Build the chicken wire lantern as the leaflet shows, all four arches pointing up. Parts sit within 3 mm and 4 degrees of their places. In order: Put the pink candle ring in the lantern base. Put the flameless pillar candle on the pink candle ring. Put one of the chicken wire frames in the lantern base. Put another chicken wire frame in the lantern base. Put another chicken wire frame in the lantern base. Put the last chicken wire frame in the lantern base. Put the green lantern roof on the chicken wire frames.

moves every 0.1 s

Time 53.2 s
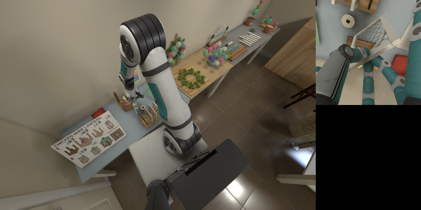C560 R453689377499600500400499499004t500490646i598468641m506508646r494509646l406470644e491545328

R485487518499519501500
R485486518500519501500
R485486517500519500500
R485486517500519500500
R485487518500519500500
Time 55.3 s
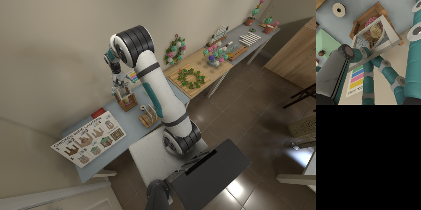C560 R431679401499600500437499578004t500490646i598468641m506508646r494509646l406470644e483556336

R501510499
R501512499
R501518500
R502526500
R502537500
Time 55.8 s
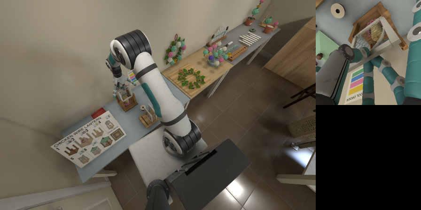C560 R431689401500600500437500578004t500490646i598468641m506508646r494509646l406470644e481560339

R501546499
R501550499
R501548499
R502541500
R502534499
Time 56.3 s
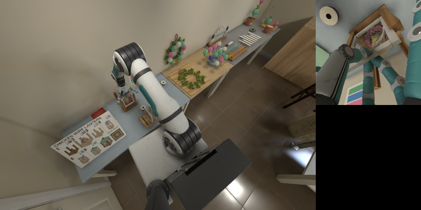C560 R431714400500600500437500578004t500490646i598468641m506508646r494509646l406470644e475576347

R502524499
R501516499
R501507500
R501502500
hold
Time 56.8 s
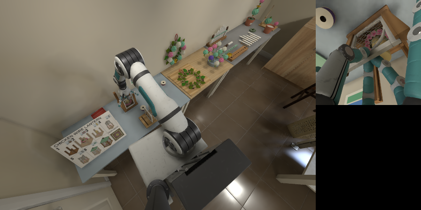C560 R431722401499600500437500578004t500490646i598468641m506508646r494509646l406470644e473581349

hold
R502499500t500510494i501500500m494491494r506492494
Rt500501500m500499500r500499500
R502499499t500499500m500501500r500501500
Rm500501500r500501500
Rt500500499i499500501m500501499r500501499
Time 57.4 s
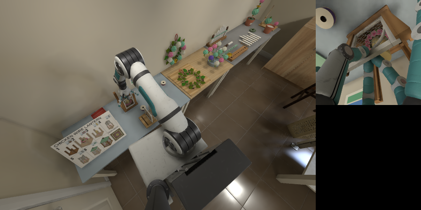C560 R431721400499600500437500578008t500488647i599468641m507510647r493510647l406470644e473581349

R501499500t500499499m500501499r499501499
Rt500496499i499500501m502503499r498503499
Rt500495500
Rt500497500i502499499l498499499
Ri507498495m502502501r499501501l490497493
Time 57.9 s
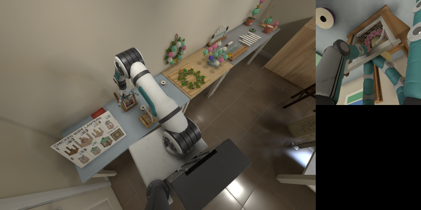C560 R431722400499600500437500578016t500484646i598468641m509513646r491513646l406470643e473581349

Ri509497493l486495490
Rt500499501i506498495
Ri505499496l490497492
Ri504499496l493498494
hold
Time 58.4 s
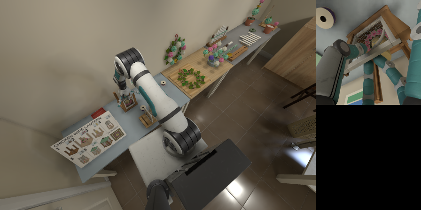C560 R431721401499600500437500578018t500483647i604466637m510514647r491513647l390465632e473581349

Rl497499497
Ri505498496
R501494499t500498500m501502500r498502500
R502485499l498499497
R505476498501498500500t500498500i504499497m502502500
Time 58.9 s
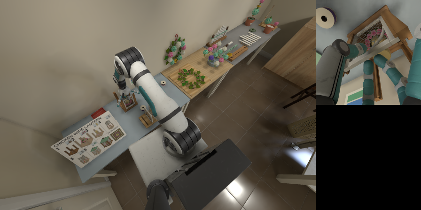C560 R431719400499600500437500578020t500482647i608465633m511515647r490514647l390464632e474579348

R510470495500493500500t500496500i504499496m502503500r497503500l498499498
R515475490500488500500i504499496r498503500
R519487487500484500500
R521496485500481500500m501501500l496499496
R522498485500480500500
